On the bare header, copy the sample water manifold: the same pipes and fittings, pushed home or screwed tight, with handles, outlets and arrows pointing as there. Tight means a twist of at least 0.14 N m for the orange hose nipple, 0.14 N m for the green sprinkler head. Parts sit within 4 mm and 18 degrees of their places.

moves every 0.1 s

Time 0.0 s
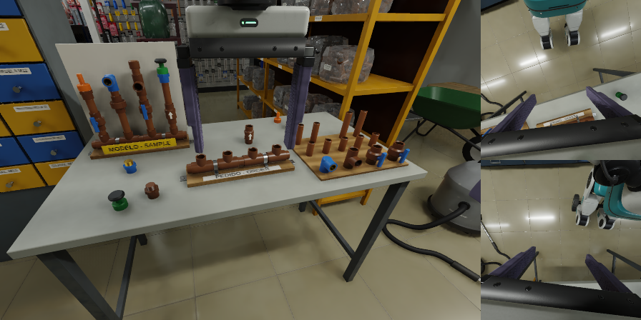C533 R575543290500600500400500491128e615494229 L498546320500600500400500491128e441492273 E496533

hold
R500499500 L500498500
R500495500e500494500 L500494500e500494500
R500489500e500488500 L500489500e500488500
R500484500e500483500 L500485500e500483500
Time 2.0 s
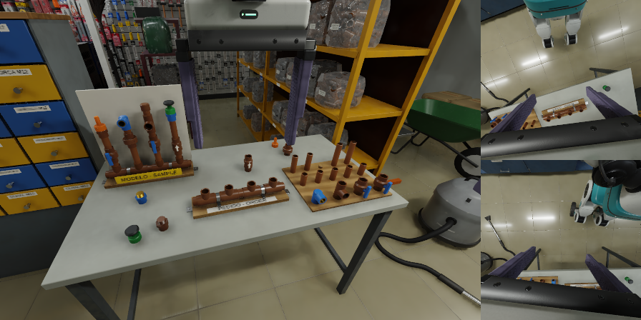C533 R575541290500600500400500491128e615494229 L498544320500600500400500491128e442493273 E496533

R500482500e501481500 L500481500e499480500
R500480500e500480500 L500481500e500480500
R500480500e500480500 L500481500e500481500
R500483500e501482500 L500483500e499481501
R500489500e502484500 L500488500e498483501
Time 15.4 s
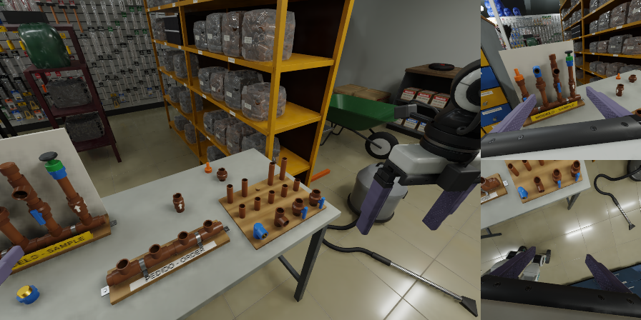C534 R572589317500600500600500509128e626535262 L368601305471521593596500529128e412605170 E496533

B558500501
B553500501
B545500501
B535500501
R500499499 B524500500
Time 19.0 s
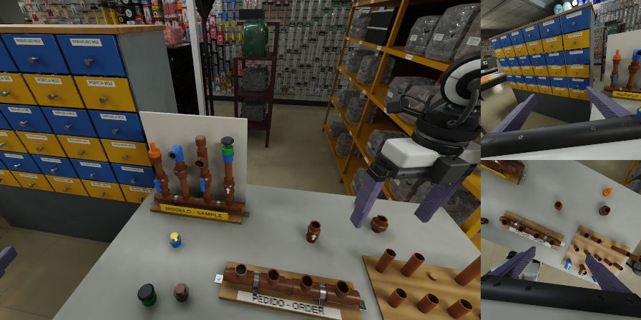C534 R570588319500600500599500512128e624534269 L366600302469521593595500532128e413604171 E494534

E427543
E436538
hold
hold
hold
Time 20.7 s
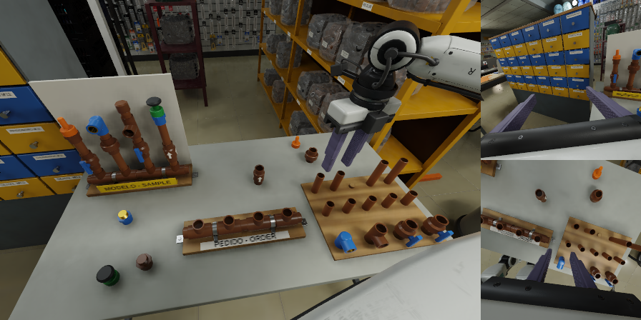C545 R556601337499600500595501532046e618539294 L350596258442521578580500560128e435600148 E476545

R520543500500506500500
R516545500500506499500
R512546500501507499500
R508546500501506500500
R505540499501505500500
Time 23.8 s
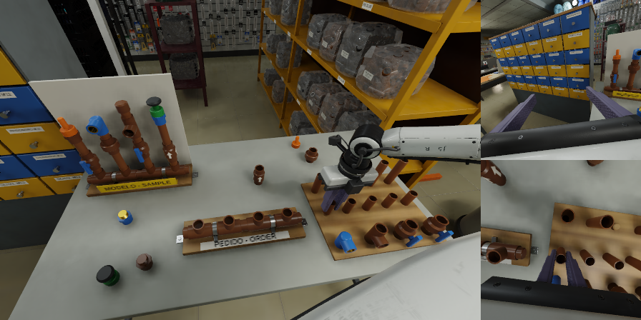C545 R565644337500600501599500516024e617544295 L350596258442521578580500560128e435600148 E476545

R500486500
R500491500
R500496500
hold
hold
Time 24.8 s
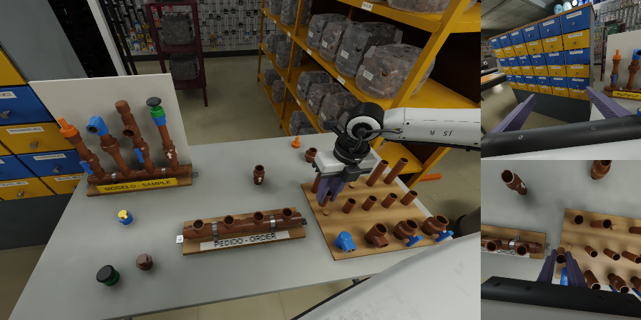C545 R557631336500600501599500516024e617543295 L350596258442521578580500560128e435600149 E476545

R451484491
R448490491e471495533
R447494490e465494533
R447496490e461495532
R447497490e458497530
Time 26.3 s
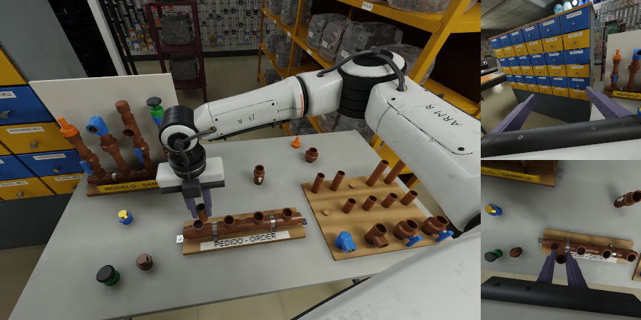C545 R470625318501600500599499516024e544541326 L350596258442521578580500560128e435600149 E476545

R484508498
R495508499
R500505500500500501500
hold
hold
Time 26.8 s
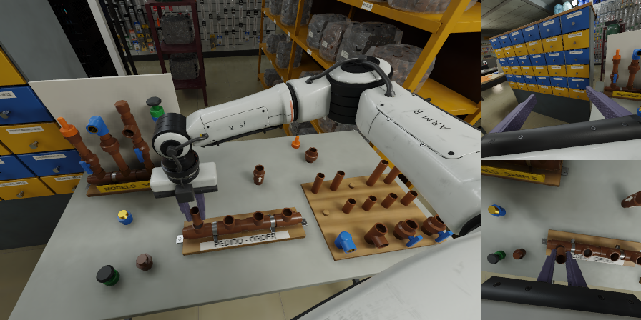C545 R467627318500600500599500516024e541543326 L350596258442521578580500560128e435600149 E476545

R500500500
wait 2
R500505500
R500509500
R500510500
R499510500
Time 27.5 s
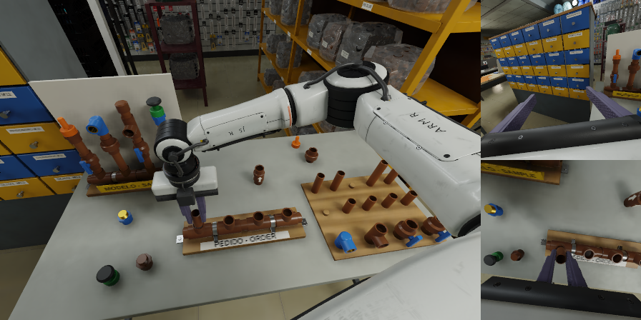C545 R467631318500600500599500516024e540545326 L350596258442521578580500560128e435600148 E476545

R499511500
R500512500
R500511500
R500509500
R500506500
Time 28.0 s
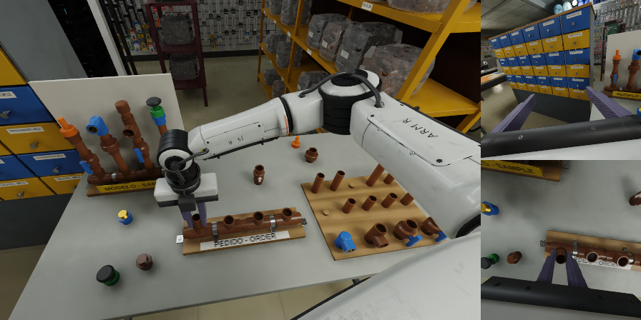C545 R467636318500600501599500516024e539548325 L350596258442521578580500560128e435600149 E476545

hold
hold
R500502500500500500510
R500500500500500500522
hold
hold
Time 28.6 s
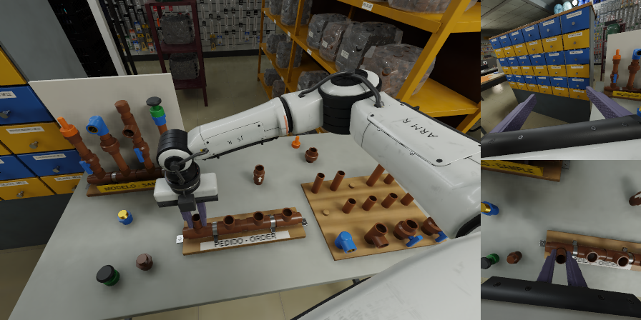C545 R467636317500600500599500516024e539548325 L350596258442521578580500560128e435600148 E476545

hold
hold
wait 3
R501492500
R501483500
R503476501
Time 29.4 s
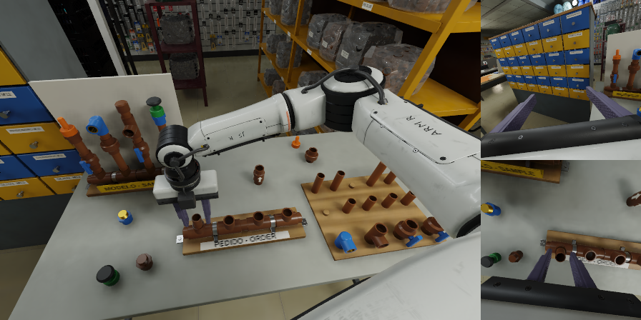C545 R467632318500600501599500516046e540546325 L350596258442521578580500560128e435600148 E476545

R508474502
R522479504
R538487506e539489503
R547495508e548493501
R551501510e550495497
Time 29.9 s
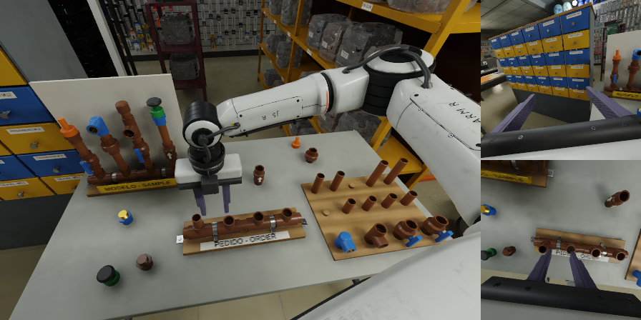C545 R480623320499600501599501516046e556540327 L350596258442521578580500560128e435600148 E476545

R553505510 Le500502500
R553506509
R552506509
R553508509
R552506510
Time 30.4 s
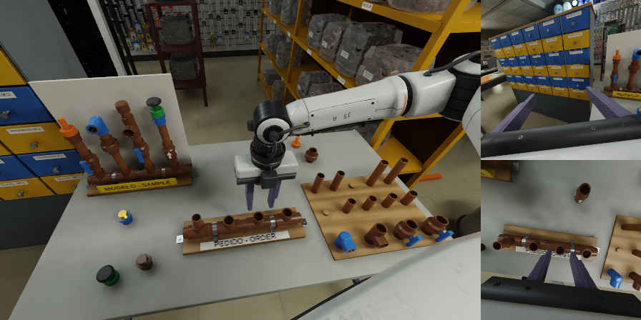C545 R512626326499600501599501516046e585539321 L350596258442521578580500560128e435600148 E476545

R552507509
R553507509
R553506510
R552506509
R552507509
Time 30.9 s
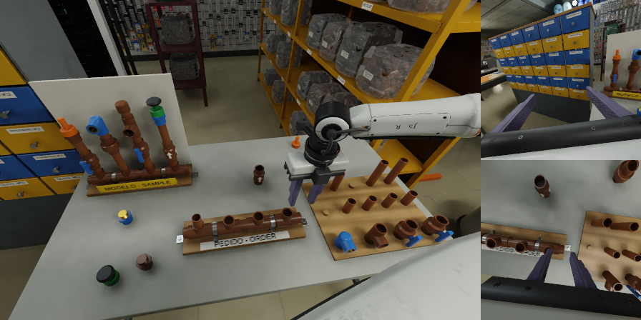C545 R541629332499600500599501516046e609542305 L350596258442521578580500560128e435600148 E476545

R552507510
R552506510
R552506510
R551507509
R545508508
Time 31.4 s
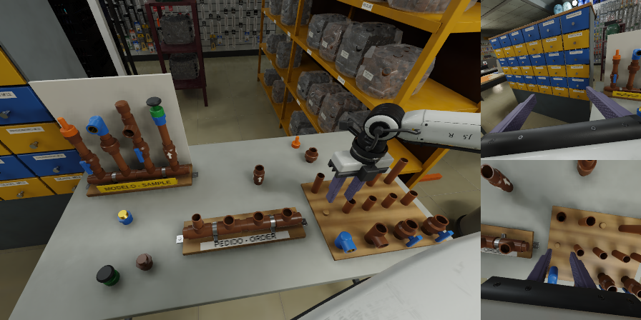C545 R570633338499600500599501516046e622543288 L350596258442521578580500560128e435600148 E476545

R537509507
R525509505
R513507502
R505505501
R502502501500500500500
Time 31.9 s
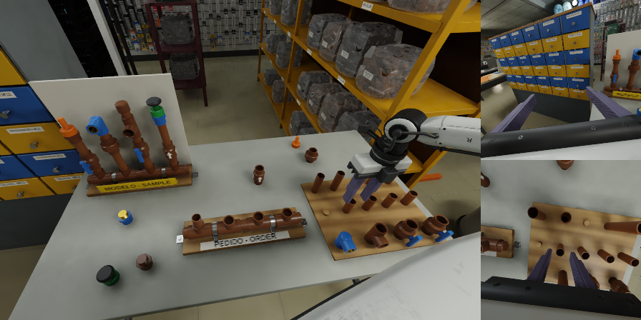C545 R582637340500600500599500516046e624543283 L350596258442521578580500560128e435600148 E476545

hold
hold
hold
R498505500
R498512500
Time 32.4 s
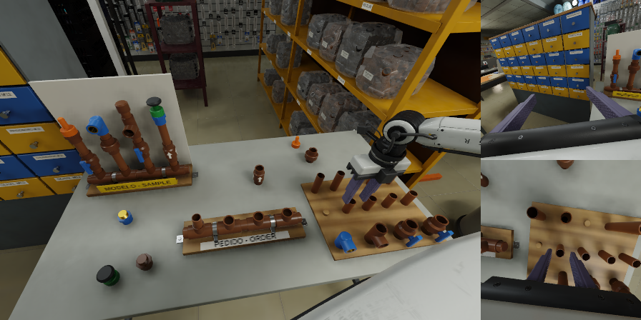C545 R582639341499600500599501516046e624543284 L350596258442521578580500560128e435600149 E476545

R498518500
R499522499
R500518499
R500511500
hold
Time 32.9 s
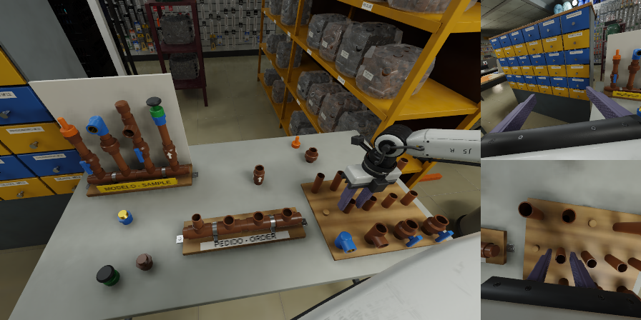C545 R582648340500600500599500516046e622544287 L350596258442521578580500560128e435600148 E476545

R500501500
R500500500500500500460
R500500500500500500460
R500500500500500500460
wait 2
R500500500500500500475
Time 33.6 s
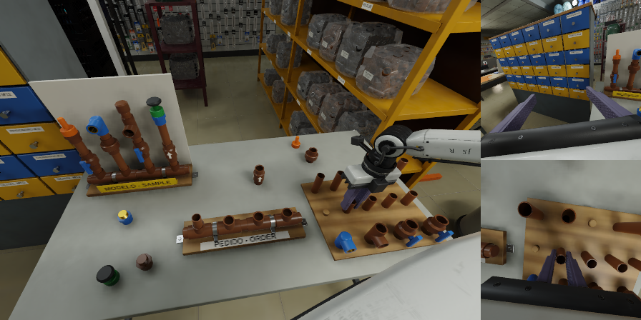C545 R582648340499600500599500516024e622544288 L350596258442521578580500560128e435600148 E476545

R500499500
R500493500
R500486500
R500485500
R500488500
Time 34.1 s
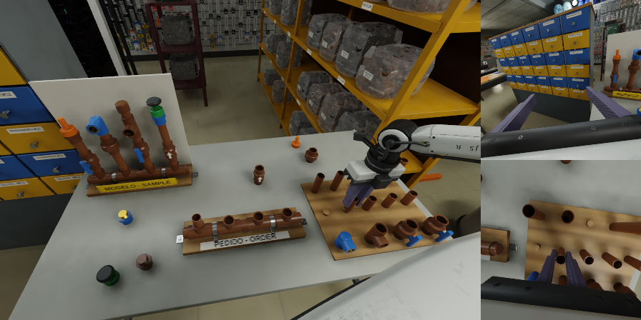C545 R582643341499600501599500516024e623544286 L350596258442521578580500560128e435600149 E476545

R500493500
hold
R500500500
hold
R499500500
R495495499
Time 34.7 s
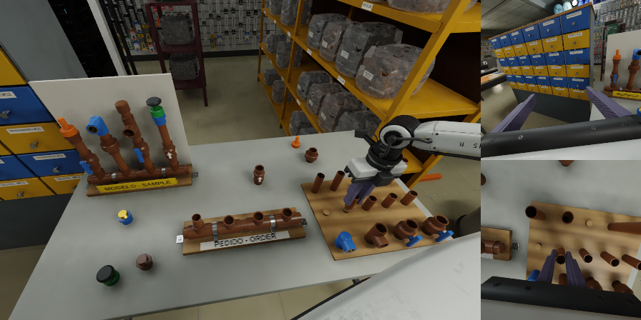C545 R582641340499600500599500516024e623544285 L350596258442521578580500560128e435600148 E476545

R488489497
R474485494
R460484491
R453484490
R450485490e484496526 Le500500500
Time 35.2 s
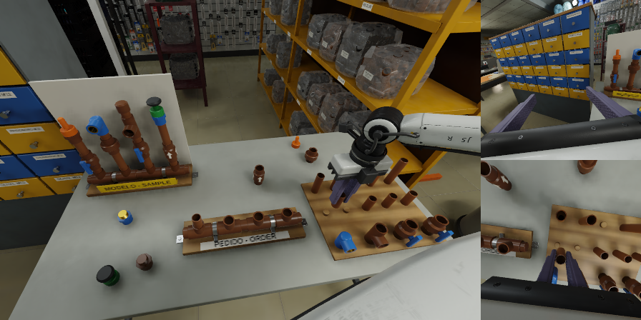C545 R565633336500600501599500516024e621544290 L350596258442521578580500560128e435600149 E476545

R450486489
R451485489
R451488488
R453489490
R462494492
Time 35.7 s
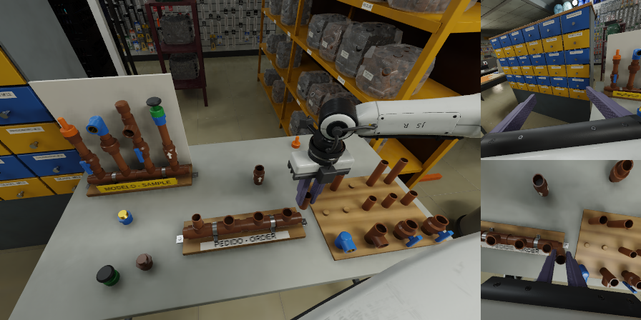C545 R538626330500600501599500516024e607541306 L350596258442521578580500560128e435600149 E476545

R473499493
R486505496
R495508499
hold
hold
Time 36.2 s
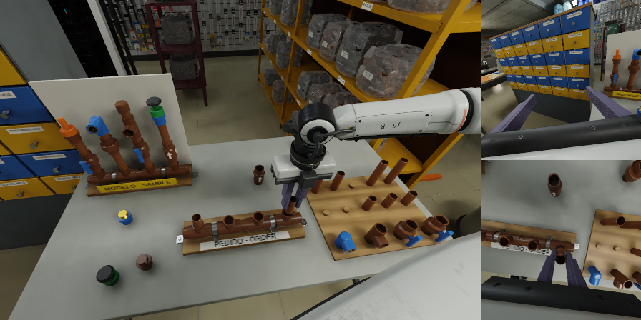C545 R530628328500600500599500516024e601542311 L350596258442521578580500560128e435600148 E476545

R500500500
hold
hold
R500504500
R500508501e497500503
R500510501e496500503
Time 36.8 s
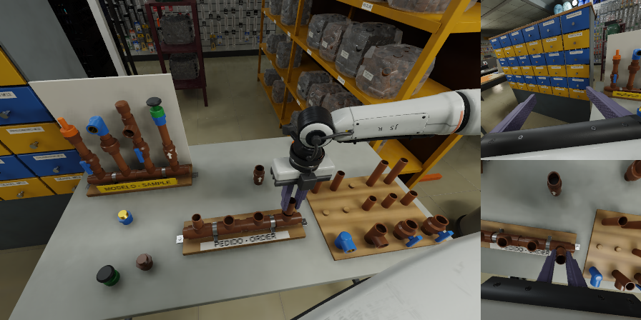C545 R530630328500600500599500516024e601542312 L350596258442521578580500560128e435600148 E476545

R500510501
R500511500
R501513500
R501512500
R500509500
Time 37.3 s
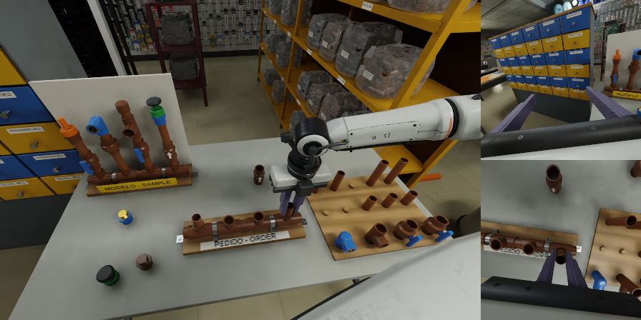C545 R530636328500600500599500516024e600544313 L350596258442521578580500560128e435600149 E476545

R500505500
R501505500
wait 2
R501503500500500500510
R501501500500500500522
hold
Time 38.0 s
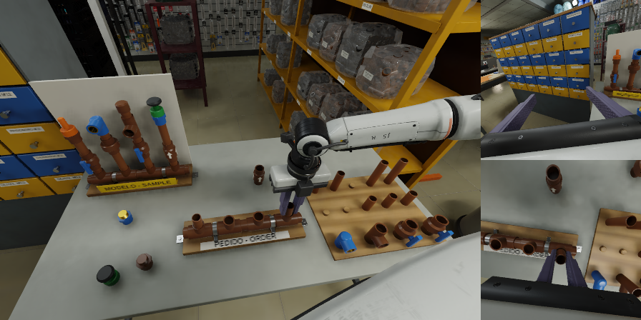C545 R530636328500600500599500516024e600544312 L350596258442521578580500560128e435600149 E476545

hold
R500500500
hold
hold
hold
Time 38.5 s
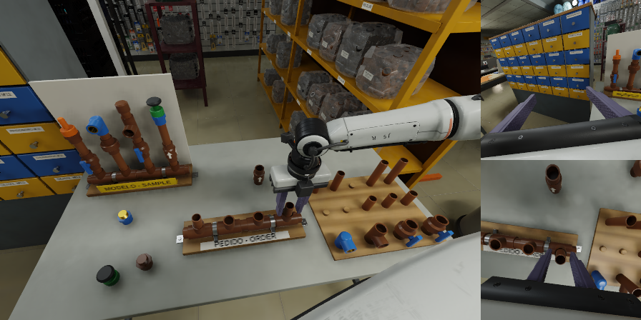C545 R530636328500600500599500516046e600544312 L350596258442521578580500560128e435600149 E476545

R500494500
R500487500
R500482500
R501480501
R508483508
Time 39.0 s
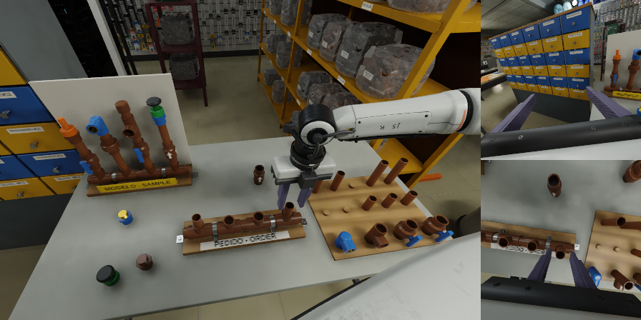C545 R531627329499600501599500516046e601542311 L350596258442521578580500560128e435600149 E476545

R516488516
R525492524
R531494531
R534496534e509497490
R534498534
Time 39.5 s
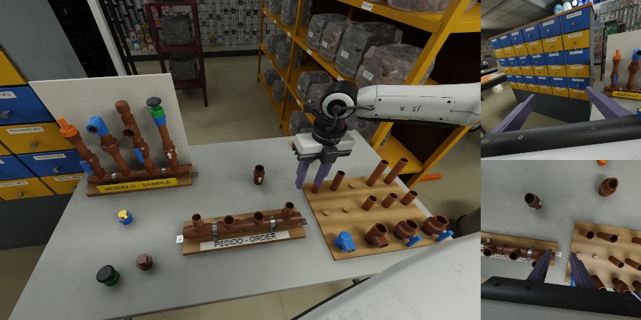C545 R546624345499600500599501516046e608540306 L350596258442521578580500560128e435600148 E476545

R534500533
R533503531500500499500
R528508527
R520512520
R511512511
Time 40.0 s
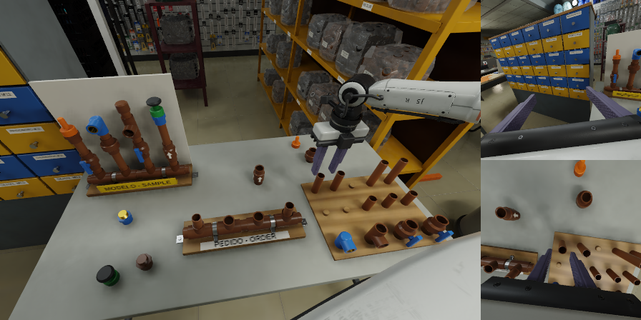C545 R561627359500600499599500516046e609541304 L350596258442521578580500560128e435600148 E476545

R504510505
R501506502
hold
hold
R500500500
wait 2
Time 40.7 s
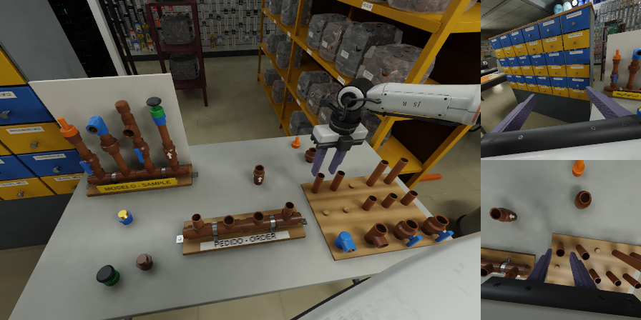C545 R561630360500600500599500516046e609542305 L350596258442521578580500560128e435600149 E476545

R500507499
R500515499
R500522500
R499525500
R500521500
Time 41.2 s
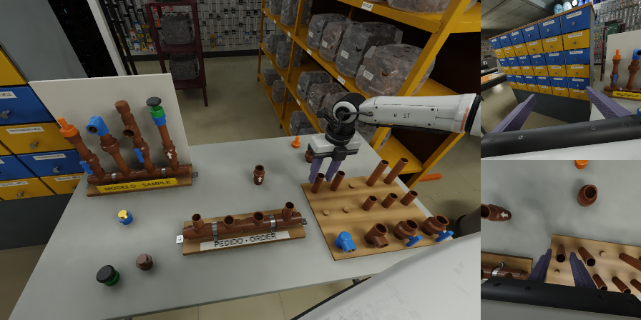C545 R561640359500600500599500516046e607544307 L350596258442521578580500560128e435600148 E476545

R501513500
R500506500
hold
hold
R500500500500500501460
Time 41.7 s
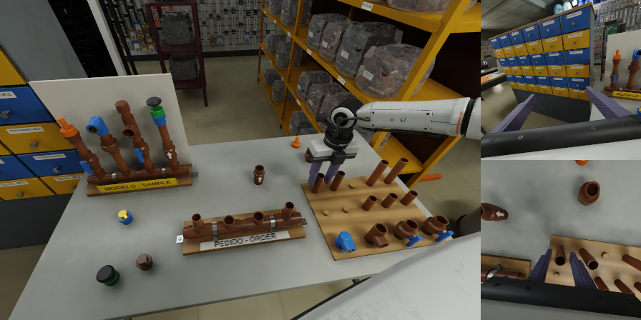C545 R561642360500600500599500516046e606545307 L350596258442521578580500560128e435600149 E476545

R500500500500500500460
R500500500500500500460
hold
hold
R500500500500500500473
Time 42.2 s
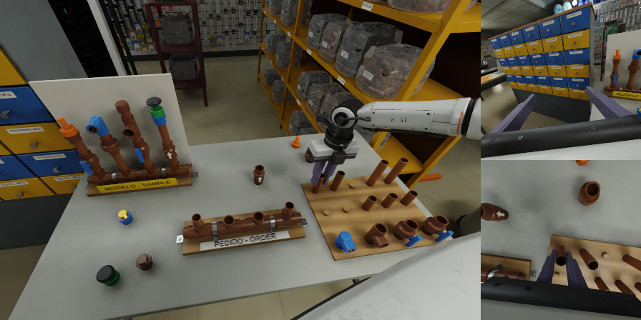C545 R561642360500600500599500516024e606545307 L350596258442521578580500560128e435600149 E476545

R500499500
R500493500e500494501
R500486500
R500485500
R500488500
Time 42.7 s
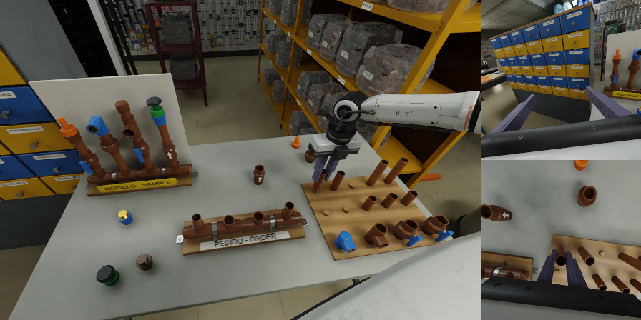C545 R561637360500600500599500516024e607543306 L350596258442521578580500560128e435600149 E476545

R500493500
hold
hold
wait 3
R498494499
R495486496
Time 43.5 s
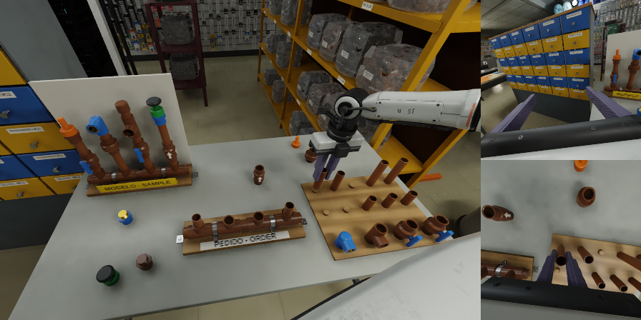C545 R561635359500600500599500516024e608543306 L350596258442521578580500560128e435600148 E476545

R485479490
R475475484
R468476479
R463479476
R462482474
